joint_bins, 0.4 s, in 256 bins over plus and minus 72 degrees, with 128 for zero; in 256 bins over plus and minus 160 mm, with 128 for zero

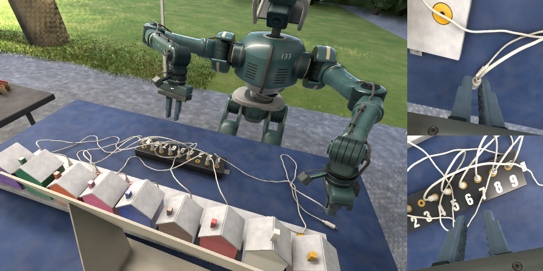R joints 117 61 -108 109 93 -85 57, 466 -296 171, 21 -5 -98, -17 -99 1, 24. L joints 95 19 -102 44 88 -91 -64, 630 251 95, 1 23 -97, -100 -2 -1, 10. Torso joints 261. Base. Camera 1067 -26 597, -77 -19 -62, -29 96 7

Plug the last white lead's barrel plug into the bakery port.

128 128 128 128 128 128 128 55 129 134 137 123 145 134 152 0 128 128 128 128
